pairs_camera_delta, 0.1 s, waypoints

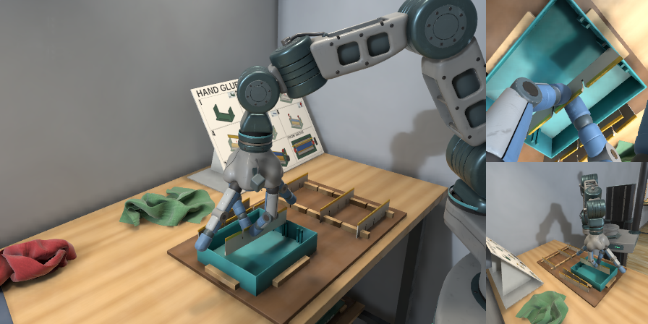R 15 122 773, -3 93 37, -73 -28 63, 0, tips 0 -7 157, 124 0 138, 0 9 157, -124 0 138. Camera 497, -2 -92 -38

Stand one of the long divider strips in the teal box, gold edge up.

position x=-1 y=+6 z=+2 thumb thumb_x=+0 thumb_y=+8 thumb_z=-4 index index_x=+0 index_y=+0 index_z=+0 middle middle_x=+0 middle_y=-14 middle_z=-9 ring ring_x=+0 ring_y=+0 ring_z=+0
